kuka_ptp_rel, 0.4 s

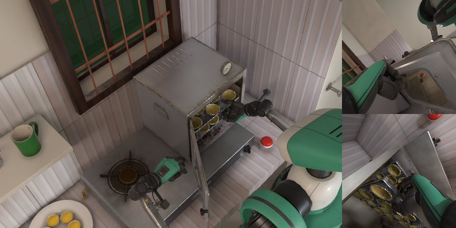R joints 5 15 -2 110 -158 61 -11, 567 -233 1096, 96 28 0, 2 -7 -100, 37, tips 15 21 125, 21 73 126, 5 73 125, -13 74 121, -28 75 109. L joints 19 40 0 99 -65 90 117, 405 192 1198, 0 -60 -80, -2 80 -60, 0, tips 12 -41 119, 23 -48 125, 4 -49 125, -13 -51 121, -27 -53 110. Torso joints 444. Camera -191 694 2464, 50 -40 -76, -69 -72 -8

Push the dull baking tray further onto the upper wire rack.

R: PTP_REL {A1 -6.40, A2 1.16, A3 1.64, A4 7.71, A5 0.10, A6 2.22, A7 1.29}
R: GRIP(36.8)
L: PTP_REL {A1 0.11, A2 -0.03, A3 -0.06, A4 -0.19, A5 -0.01, A6 0.05, A7 -0.06}
L: SET_thumb({thumb_x 5.5, thumb_y -29.6, thumb_z -13.7})
L: SET_index({index_x -2.5, index_y 17.9, index_z -8.9})
L: SET_middle({middle_x 0.9, middle_y 8.9, middle_z -4.3})
